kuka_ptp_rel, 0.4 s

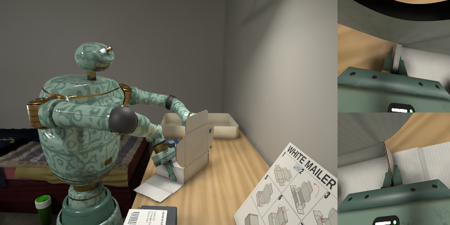R joints 103 1 -116 101 86 -97 154, 491 9 22, 51 -13 -85, -26 -97 0, 2. L joints 81 50 -85 106 82 -79 65, 560 223 23, 36 -10 -93, -29 -96 -1, 10. Torso joints 253. Base. Camera 786 -781 502, -36 90 -23, 93 37 -1

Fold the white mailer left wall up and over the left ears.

R: PTP_REL {A1 -0.08, A2 -0.03, A3 0.04, A4 -0.29, A5 0.00, A6 0.11, A7 -0.29}
R: GRIP(0.2)
L: PTP_REL {A1 -5.99, A2 3.24, A3 1.14, A4 4.22, A5 -15.56, A6 9.65, A7 2.57}
L: GRIP(9.0)
